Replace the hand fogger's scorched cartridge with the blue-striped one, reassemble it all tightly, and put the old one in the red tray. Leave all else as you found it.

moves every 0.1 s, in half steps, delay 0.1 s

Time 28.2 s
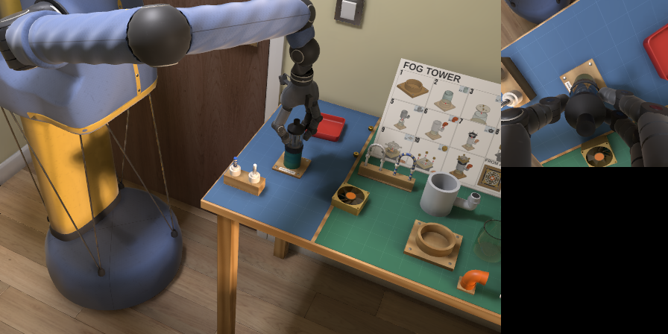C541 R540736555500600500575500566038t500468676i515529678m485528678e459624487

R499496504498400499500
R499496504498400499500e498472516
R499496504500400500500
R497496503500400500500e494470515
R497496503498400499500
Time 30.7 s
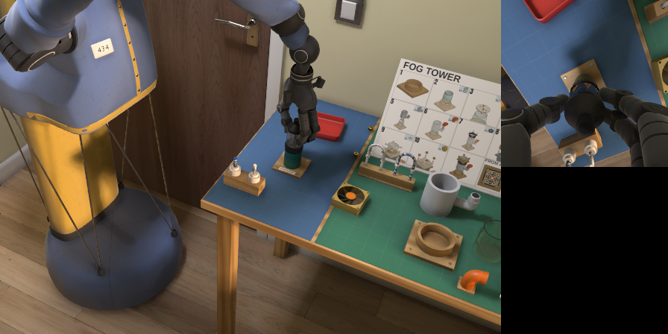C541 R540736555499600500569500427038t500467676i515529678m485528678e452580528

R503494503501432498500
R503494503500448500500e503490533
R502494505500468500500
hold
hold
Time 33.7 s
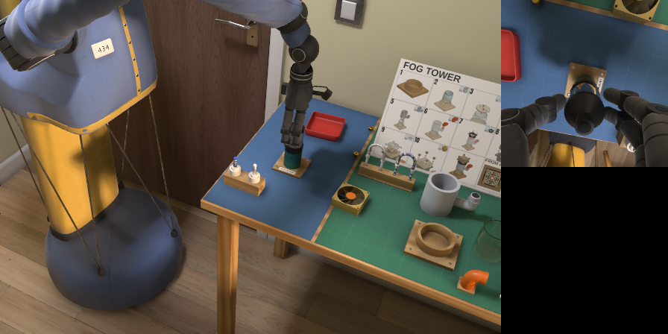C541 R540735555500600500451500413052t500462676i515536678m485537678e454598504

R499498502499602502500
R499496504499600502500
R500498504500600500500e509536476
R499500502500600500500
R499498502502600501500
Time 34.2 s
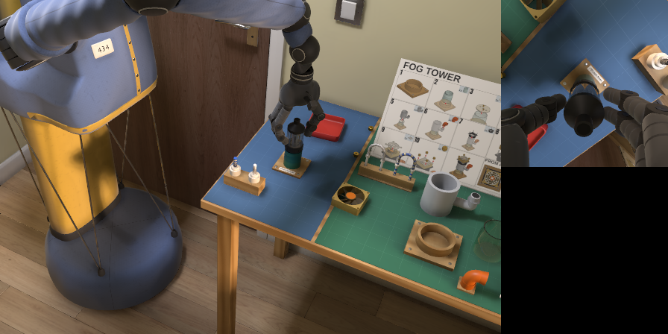C541 R540735555500600500401500489052t500462676i515536678m485537678e456607497

R499498502502598501500e508536479
R499498504499594502500
R499498504499590502500e508514496
R499498504500590500500
R499498504500594500500e507526488
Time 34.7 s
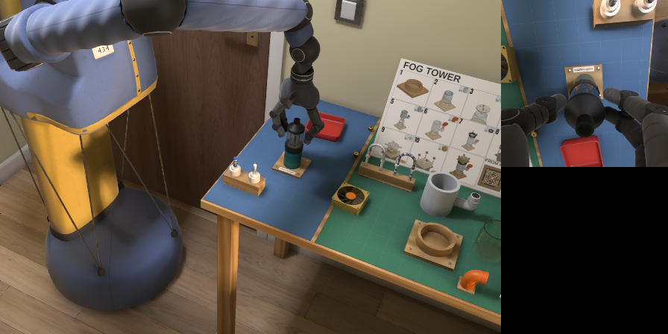C541 R540735555500600500428500570052t500462676i515536678m485537678e457613492

R499500502500598500500
R499496502500600500500
R499498502502600501500e508534486
R501498503502598501500
R499498504500598500500
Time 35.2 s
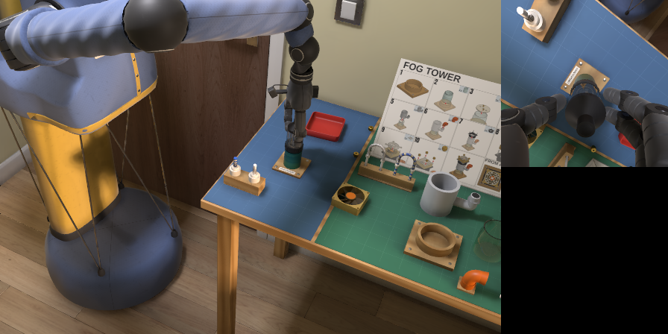C541 R540735555500600500512500599052t500462676i515536678m485537678e458621488

R499500504499600502500e509530488
R499498502500600500500
R499498502500600500500
R499498504502598501500e505530491
R499498504502598501500
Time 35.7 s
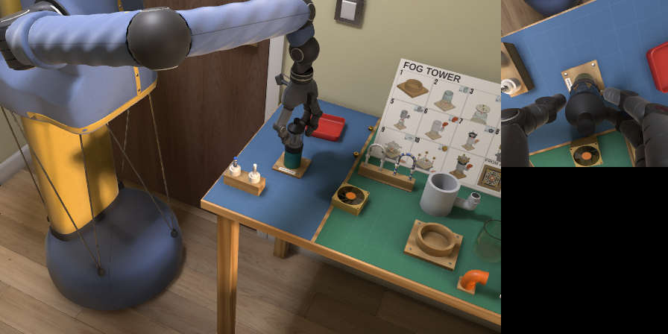C541 R540735555500600500587500550052t500462676i515536678m485537678e460629485

R499498502500600500500e507524494
R499498502500594500500e502500501
R499498504500584500500
R499498504500568500500
R499498502502552501500e510542491
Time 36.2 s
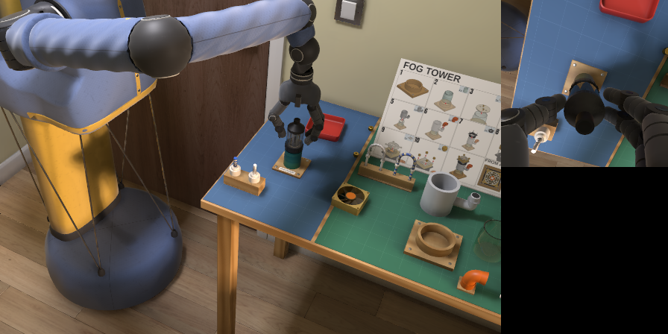C541 R540735555500600500595500468052t500462676i515536678m485537678e460632484

R500498500502530501500e509546488
R501498503500512500500
hold
hold
hold
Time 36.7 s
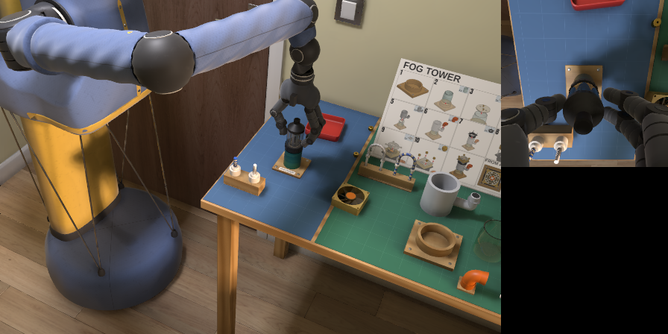C541 R540735555500600500587500450052t500462676i515536678m485537678e461637483

hold
Rt500504500i500495500m500495500
R499498502
Rt500504500i500495500m500495500
Rt500499500i500495500m500495500
Rt500499500i500495500m500495500
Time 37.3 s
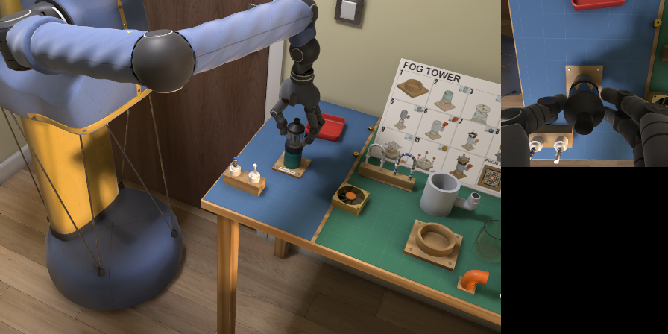C541 R540735555500600500587500451044t500465676i515531678m485532678e461637483

Ri500495500m500495500
Ri500500499m500495500
Ri500501500m500495500
Rt500505499i500495499m500497499
Rt500513497i500489497m500492497
Rt500520494i500484495m500486495
Ri500484495m500485495
R499498504500494500500t500519495
R499496504500480500500e496472509
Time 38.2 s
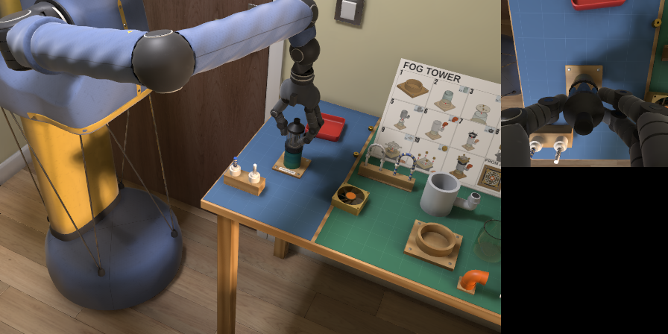C541 R540735555500600500587500451038t500466676i515528678m485526678e461637483

R499496504500462500500
R499496504498440499500
R499496504498424499500
R499496504500410500500
R497496503500404500500
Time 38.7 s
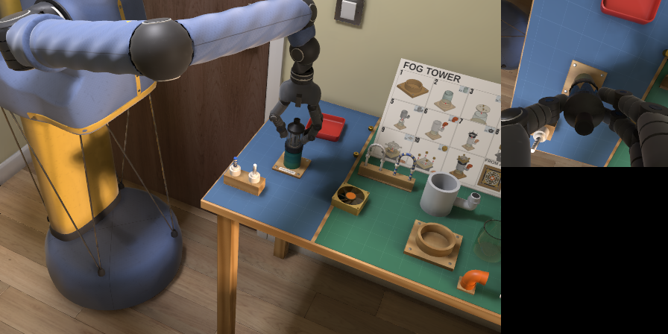C541 R540735555500600500600500499038t500467676i515528678m485526678e460630485

R497496503500400500500
R497496503498400499500e496476509
R497496503498400499500
R497496503498400499500e496474511
R497496501500400500500
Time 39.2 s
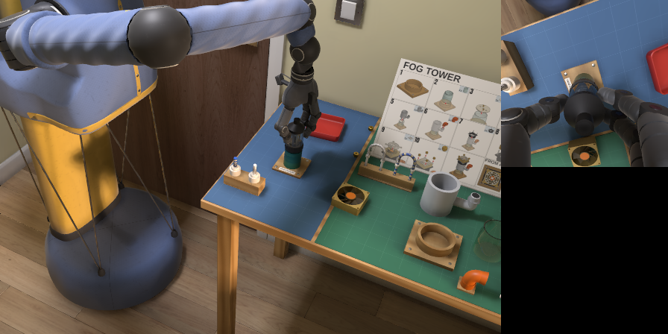C541 R540735556500600500561500579038t500467676i515528678m485527678e459624487

R497496501500400500500e497474514
R497496501498398499500
R497496501498398499500
R497496501498400499500e494472515
R498496499498400499500
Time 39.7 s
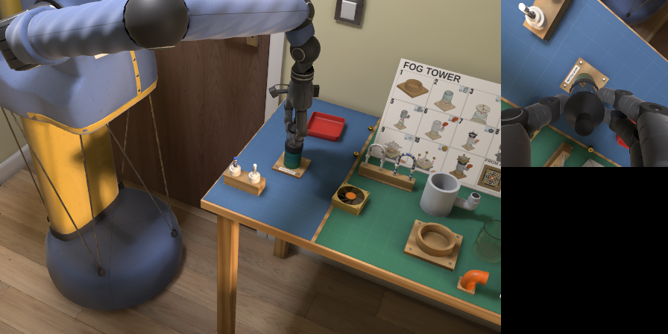C541 R540735556500600500472500596038t500467676i515528678m485527678e458616491

R498496499498400499500e494468517
R498496499498400499500
R498496499498400499500
R498496499498400499500e494468521
R498496499498400499500
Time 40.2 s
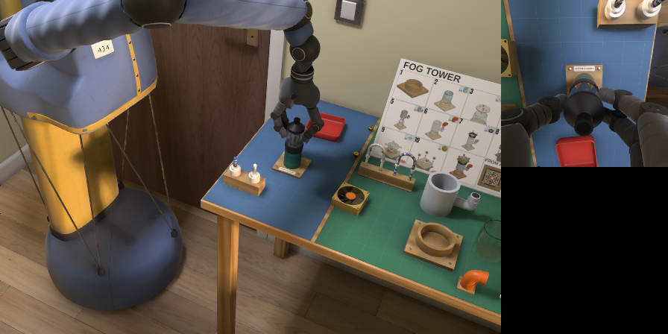C541 R540735556500600500406500535038t500467676i515528678m485527678e456607497

R501496498498400499500e493468523
R501496498500400500500
R500496500501400498500e493468525
R500496500499400497500
R502494501499398497500
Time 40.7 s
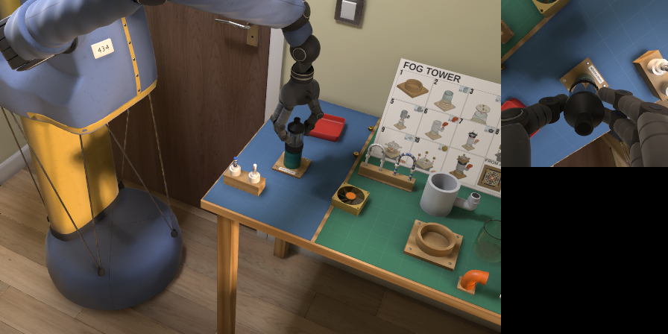C541 R540735556499600500416500445038t500467676i515528678m485527678e454597504

R502496501498396499500
R502496501498394499500e495466537
R502494501501394498500
R501496503501394498500e496468539
R501494503498394499500
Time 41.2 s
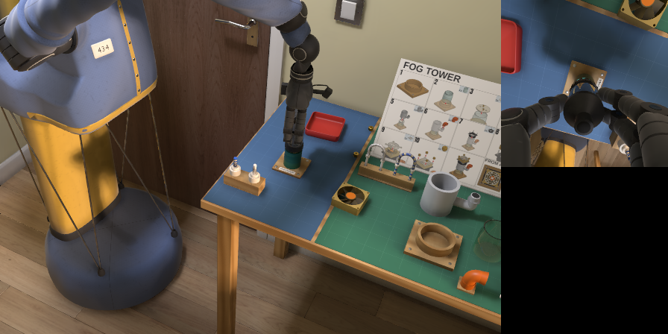C541 R540735555500600500498500400038t500467676i515528678m485526678e453588514

R503494503498396499500
R502494505500398500500
R500494504501408498500
R500492504501422498500
R500492504500438500500e499482538
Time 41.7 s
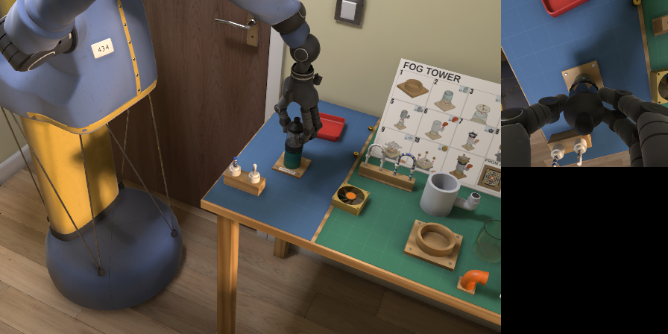C541 R540735555500600500578500437038t500467676i515528678m485527678e452581525

R500490504498456499500e498472563
R499492504498478499500e500480551
Re502494518
hold
R501500498
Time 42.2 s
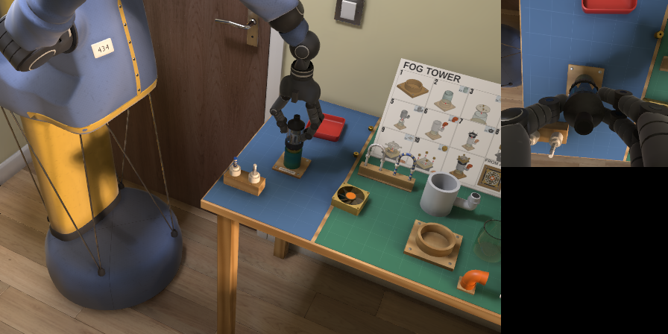C541 R540734556500600500592500460038t500467676i515528678m485526678e451576534

hold
hold
R500496506
hold
hold
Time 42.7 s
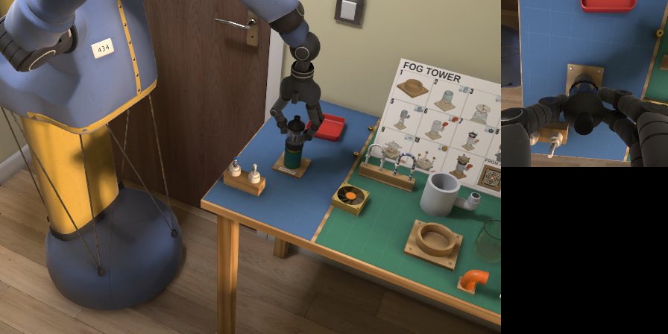C541 R540734556500600500592500460038t500467676i515528678m485526678e451577534

R499472502500508500500
R499444502500518500500
R497420497500526500500
R496416488500530500500
R497438463500534500500
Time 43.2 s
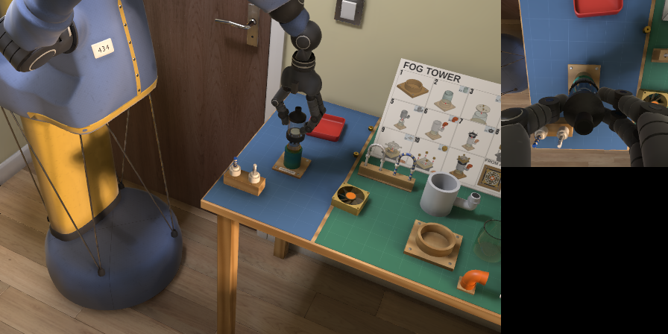C541 R540722555500600500585500447038t500467676i515528678m485526678e443571532

R494470438500536500500
R492496420501536503500
R491504415499536502500e491528426
R492514424499536502500e497540418
R493524440500536500500e503552412
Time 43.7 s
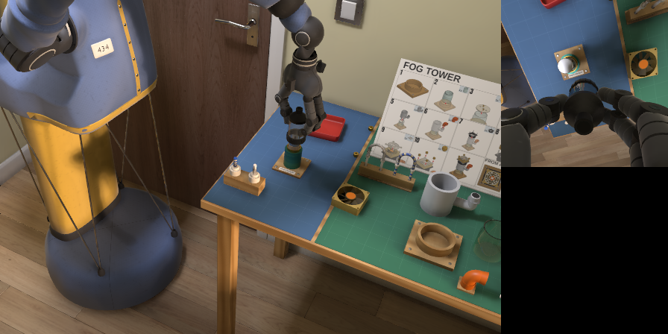C541 R538717536500600500563500422038t500467676i515528678m485526678e438575515

R494538459498534499500e514566411
R495548474497534501500e521570422
R496558482497536501500e525578428
R499564485500534500500e527580435
R498580489500524500500e531592435
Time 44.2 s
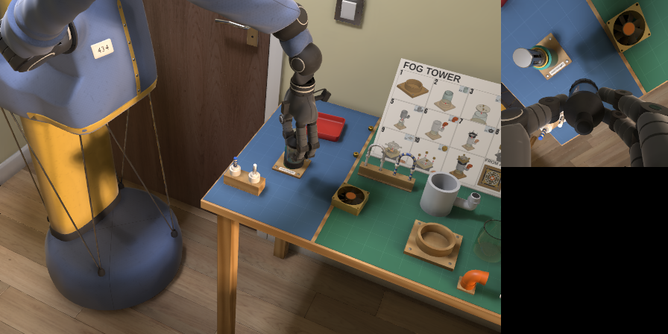C541 R537730526500600500534500406038t500467676i515528678m485526678e442593494

R498590495498514499500e536588449
R498584499
R499564504
R499542504
R499524504
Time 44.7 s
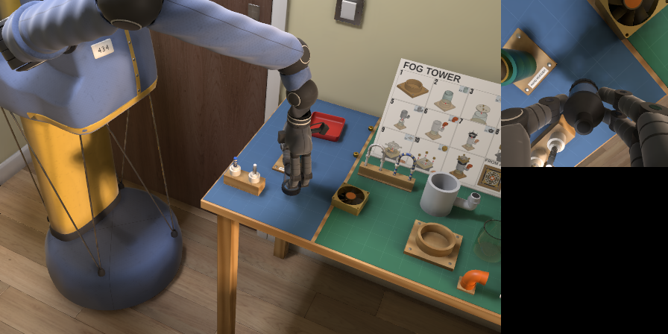C541 R537750524499600500525500403038t500467676i515528678m485526678e449608487

R499510502500500500500
R499502502
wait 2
Rt500509497i500492498m500492498
R499496502t500499500i500499500m500499500
R500494504t500499500i500501500m500501500
R500488504t500498500i500503500m500503500
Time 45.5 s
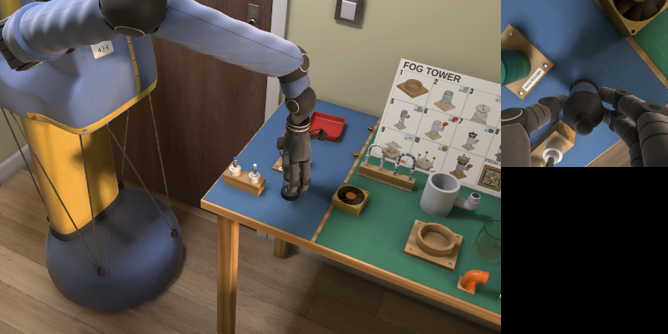C541 R536753524499600500525500403040t500464676i515528678m485527678e449609487

R499466502t500497500i500504500m500504500
R497440501501500498500t500496500i500507500m500509500
R497418503502504490500
R495410507501508479500t500499500m500505500
R493424519502510471500t500501500
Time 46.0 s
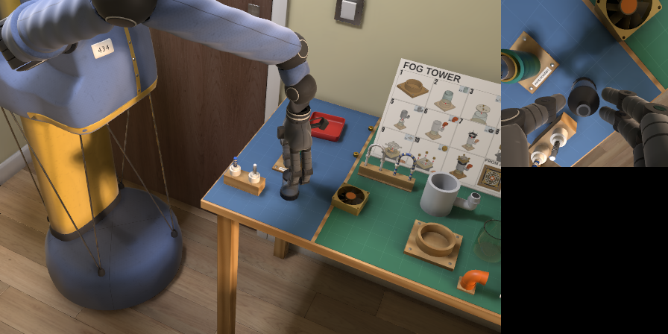C541 R537739525505600500523499403052t500461676i515536678m485536678e439601484

R494446532504510467500e437482463
R495462543504512467500e448490468
R494466549503512465500
R493468553503512463500
R491472552505512463500
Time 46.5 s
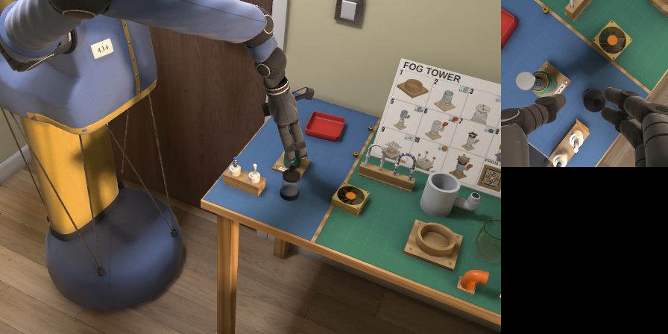C541 R536727534535594500512495401052t500461677i515536678m485536678e425597477

R491482552504512465500
R493494553503512465500
R493502557503510465500
R493508559503510463500e529516509
R492514557503512463500
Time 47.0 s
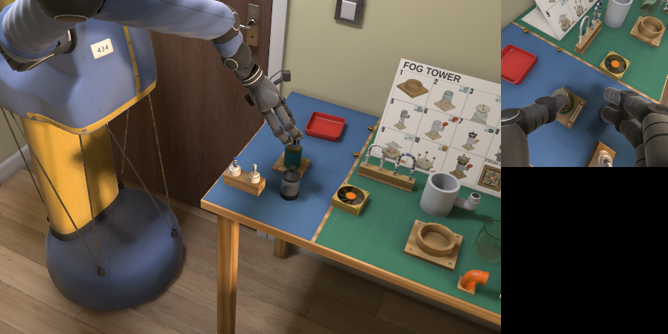C541 R535724548563577497500496400052t500462677i515536678m485536678e428598477

R495524552504512465500
R506542534504508474500
R513558516501506481500
R514554503500504487500e548558497
R508538501501502492500
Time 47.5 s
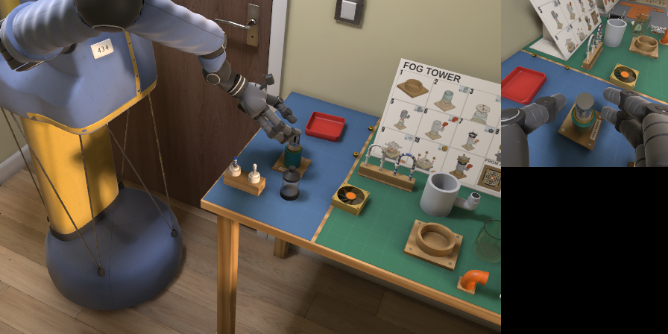C541 R537734556580560493491500400052t500462677i515536678m485536678e444609481

R503516503
R499504504
R499498504498500499500
hold
hold
